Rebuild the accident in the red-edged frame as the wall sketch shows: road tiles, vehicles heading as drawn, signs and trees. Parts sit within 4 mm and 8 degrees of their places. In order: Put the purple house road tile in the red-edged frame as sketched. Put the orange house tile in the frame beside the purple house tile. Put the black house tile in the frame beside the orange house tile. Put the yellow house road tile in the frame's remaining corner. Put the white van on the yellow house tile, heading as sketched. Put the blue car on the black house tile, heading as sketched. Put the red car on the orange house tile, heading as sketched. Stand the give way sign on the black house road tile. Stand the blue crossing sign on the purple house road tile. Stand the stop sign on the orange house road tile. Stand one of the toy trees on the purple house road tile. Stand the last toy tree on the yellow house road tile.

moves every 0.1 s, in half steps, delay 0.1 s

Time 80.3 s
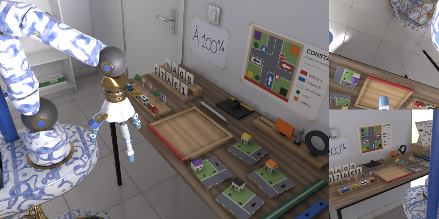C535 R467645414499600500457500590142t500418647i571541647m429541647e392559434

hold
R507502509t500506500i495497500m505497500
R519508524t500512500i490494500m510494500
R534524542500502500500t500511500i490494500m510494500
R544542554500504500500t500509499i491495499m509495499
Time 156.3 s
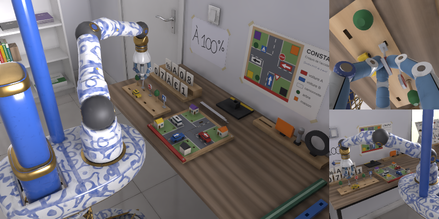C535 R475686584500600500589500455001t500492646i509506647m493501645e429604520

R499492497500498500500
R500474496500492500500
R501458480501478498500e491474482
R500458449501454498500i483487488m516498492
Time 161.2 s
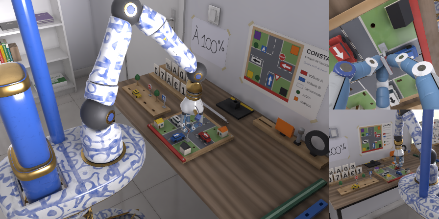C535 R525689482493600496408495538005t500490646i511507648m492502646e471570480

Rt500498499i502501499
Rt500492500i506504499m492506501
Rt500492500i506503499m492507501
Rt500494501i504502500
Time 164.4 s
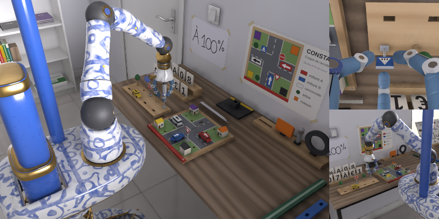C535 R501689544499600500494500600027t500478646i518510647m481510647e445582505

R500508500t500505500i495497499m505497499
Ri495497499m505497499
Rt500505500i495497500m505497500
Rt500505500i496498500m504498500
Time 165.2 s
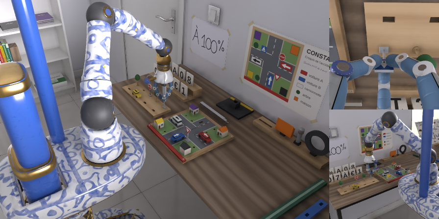C535 R501690544499600500494500600007t500489647i509505647m489506648e445582506

Rt500506500i501501499m500500499
R501498498t500502499i499500499m503498498
R501494498t500504497i492496496m509494495
R500488500t500508495i486492493m515490492
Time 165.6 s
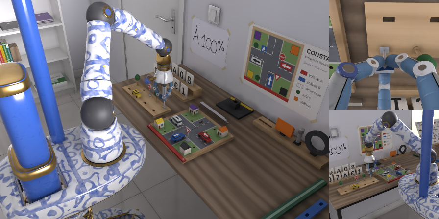C535 R501690544499600500494500600005t500492647i509504646m489507647e445582505

R500482500t500512493i483491490m519488488
R500482500
R500488500i485495492
Rm517489489
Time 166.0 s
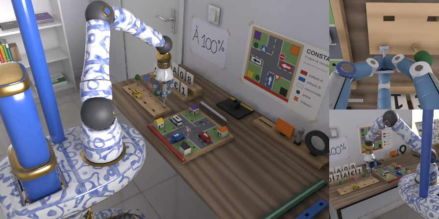C535 R501687544499600500494500600001t500492646i506502645m490506647e445581504

hold
hold
R515492487500502500500e501498498
R532486471501502498500e511492492
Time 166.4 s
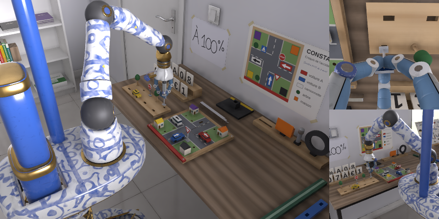C535 R502686543500600500494500600001t500492646i506502646m490506647e445581504

R555484449503504499500e527486486
R574488433503504499500i485496491m516488489e541488484
R581494428501504498500
R582498426501504498500
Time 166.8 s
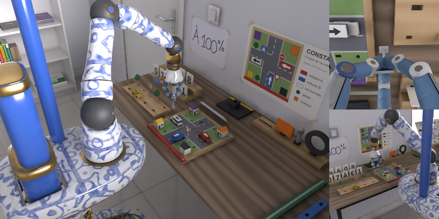C535 R515684530500600502497498600001t500492646i506502645m490506647e452578501

R578500429501504498500
R574504433501504498500e547502494
R551512453501504498500e535508501
R530516474e522508504
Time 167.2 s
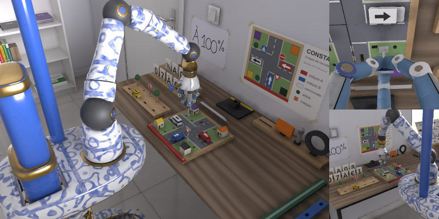C535 R530685517501600503500497600001t500492646i506502645m490506647e462578499

R512512488e512506503
R504504495
Rt499512493i484497491m516488489
hold
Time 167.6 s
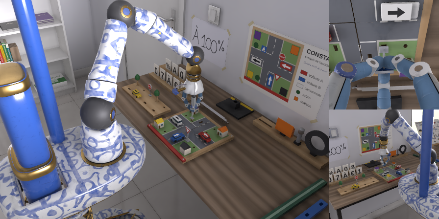C535 R531687516501600503500497600001t500492646i506502645m490506647e464579499

hold
R500502500
R500506500500498500500
R500508500
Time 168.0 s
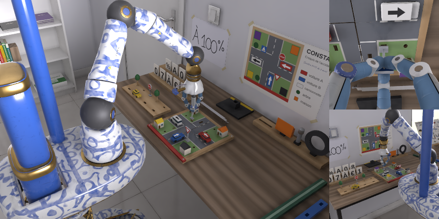C535 R531687516501600503500497600001t500493646i506502645m490506647e464579499

R500508500t499511494i485497492m516487489
R500508500
R500510500
R500510500
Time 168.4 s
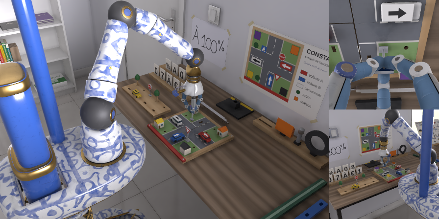C535 R531689516501600503499497600001t500493646i506502645m489505647e465580500

R501506498
hold
hold
R500500500t499511494i487496493m515488490
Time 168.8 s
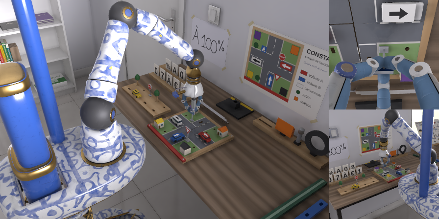C535 R532690516501600503499497600001t500492646i506502645m489505647e465580500

R500502500t499505498i493499497m508494496
Rt500499500i499500500m501500500
R500502500i501501500m499500500
Rt500498500i501501500m499500500
Rt500498499i502502499m499501499
Rt500497499i502502499m498501499
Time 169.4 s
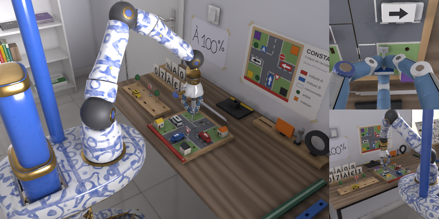C535 R532690516501600503499497600006t500490646i508503646m487507648e465581500

Rt500490500i509506500m493504499
Rt500492501i508506501m494504499
Rm497502500
Ri503502501
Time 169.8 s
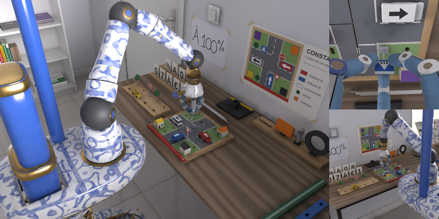C535 R532690516501600503499497600022t500481646i515509646m482510646e465581500

R500498500t500498500i503501500
R500482500t500492500i507504501m495503500
R497460501t500490500i509505500m493505500
R478454523
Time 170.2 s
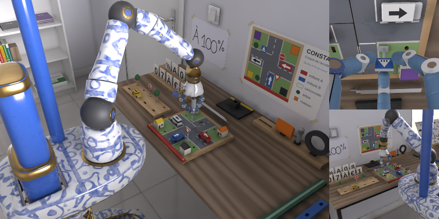C535 R531687516501600503499497600033t500475647i521512647m479512647e464579499

R452460555500498500500e450488498
R432474578e442498510
R424484586497498501500e445502514
R424492586e450506516
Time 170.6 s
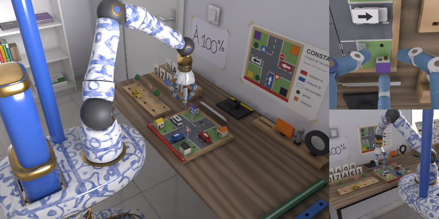C535 R519680530502600502498498600042t500471647i525514646m475515647e453578500

R423494587499498502500e454512518
R424496586e456514517
R423498583499498502500e460518519
R424500586501496503500e463522522
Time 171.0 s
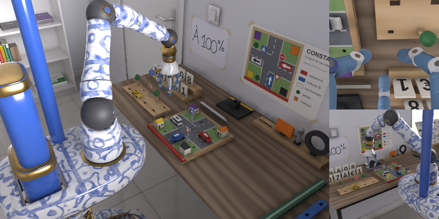C535 R503679548501600501497499600042t500471647i525514646m475515647e444581504

R424500586
R426502582499498502500
R431504576
R447510561500498500500
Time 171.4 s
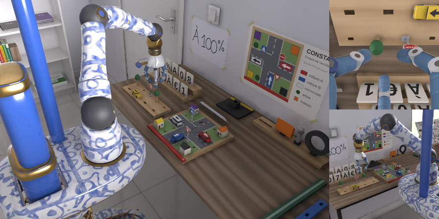C535 R488680565501600500495500600042t500471647i525514646m475515647e437587509

R466514539502498501500
R484512519
hold
hold
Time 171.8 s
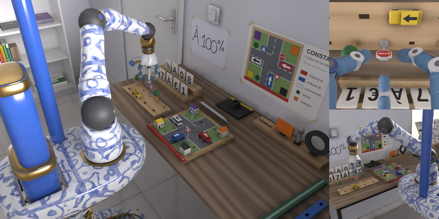C535 R483682571500600500495500600042t500471647i525514646m475515647e436589511

hold
hold
R500514500t500501500m501499500e495510506
R500526500t500505500i496498500m504497500
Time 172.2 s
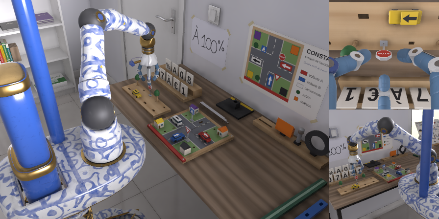C535 R483683571500600500495500600042t500471647i525514646m475515647e436590512

R500532500
R501528498t500505500m505497500
R501522498t500505500i496498500m505497500
R500516500t500505500m505497500
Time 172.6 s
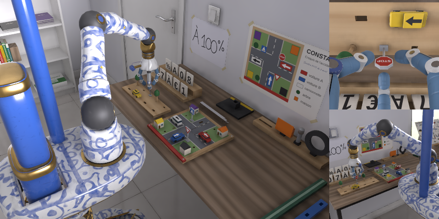C535 R483689571500600500495500600031t500477647i521512646m480511647e436592513

Rt500505500i496498500m505497500
Rt500505500i496498500m505497500
Rt500505500m505497500
Rt500505500i496498500m505497500
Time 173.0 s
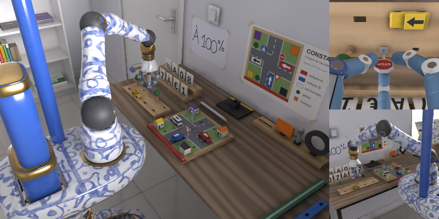C535 R483690571500600500495500600019t500484647i517510646m486508647e436593514

Rt500505500i496498500m505497500
Rt500505500i496498500m505497499
Rt500505500i496498500m505497499
Rt500500499i496498500m501500499
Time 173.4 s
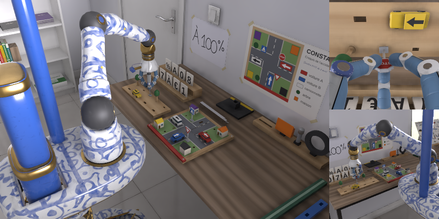C535 R483690571500600500495500600010t500489647i513508647m490506647e436593514

Rt500499499i496497500
Ri495497500
R500494500
R500488500i495497499
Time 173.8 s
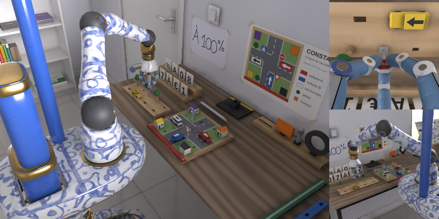C535 R483690571500600500495500600008t500488646i510505647m489507647e436593514

R500482500i494497499
R500482500t500501499i496498498m504498498
Rt500506497i491496494m510494494
R501496498t500511495i486493490m516491490
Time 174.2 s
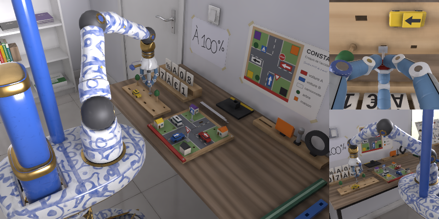C535 R483687571500600501495500600005t500489645i507502646m489506647e436591513

Rt500511494i485493489m517490489
Rt500510495i486494491m517491490
R500492500
R500470500
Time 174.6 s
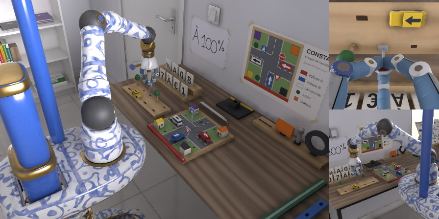C535 R483686571500600500495500600001t500491645i506501645m490505646e436591512

R504446495500506500500
R516426481500524500500e495474478
R531424462500538500500e495468473
R548438441501544498500e501466470
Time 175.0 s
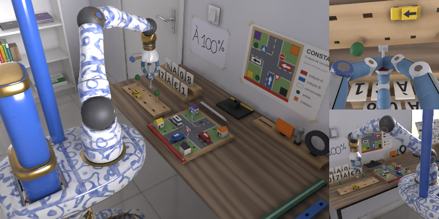C535 R486673567501600501510499600001t500491645i506501645m490505646e435585508

R561458427501544498500
R568472422498544499500
R570480418498544499500
R571486416499544497500e516484485
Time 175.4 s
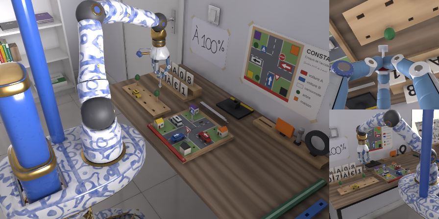C535 R500666551502600501541499591001t500491645i506501645m490505646e438579501

R569490415499544497500e516490490
R570494418499544497500e520494494
R571498416499544497500e526496497
R572500415499544497500e530500501
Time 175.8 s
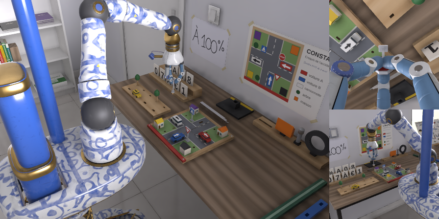C535 R515664533503600500568498573001t500491645i506501645m490505646e443577499

R571502416498544499500e533504505
R570506418498544499500e538508509
R570510418497544496500e542512514
R570516418497544496500e547516513
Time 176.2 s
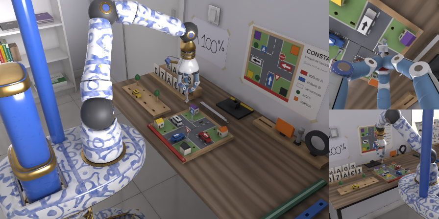C535 R529666515504600498588498548001t500491645i506501645m490505646e451578501

R569522420499544497500e555522515
R566532421499544497500e560528518
R557548432499542497500e559534521
R536568457498538499500
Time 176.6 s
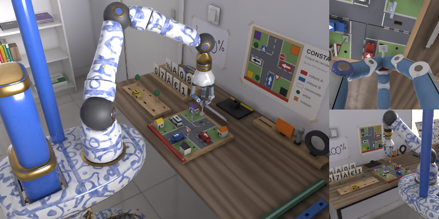C535 R543673499504600497598497518001t500491645i506501645m490505646e463584504

R518576480498530499500
R505564494499516497500
R501542498
R498520499
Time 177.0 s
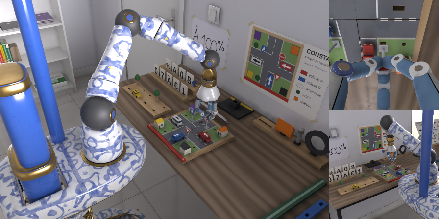C535 R545686496504600495600496504001t500491645i506501645m490505646e469590508

R500506500500500500500
hold
R500498500
hold
hold
R500498500
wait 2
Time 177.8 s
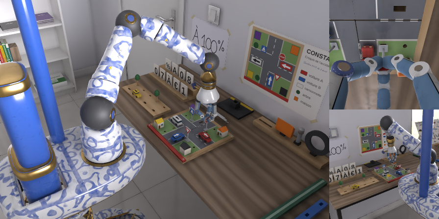C535 R545686496504600495600496504001t500491645i506501645m490505646e469590508

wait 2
R501502498
R501504498
R501504498
R500504500
R500504500
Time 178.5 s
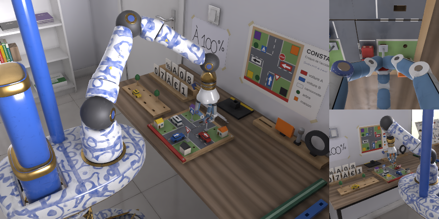C535 R545687496504600495600496504001t500491645i506501645m490505646e469590508

R500506500
R500508500
R500512500
R500510500
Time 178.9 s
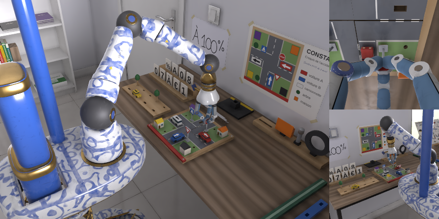C535 R545689496504600495600496504001t500491645i506501645m490505646e470591509

hold
hold
hold
R500502500t500505498i492497496m510495495
Rt500501500i499500500m501499500
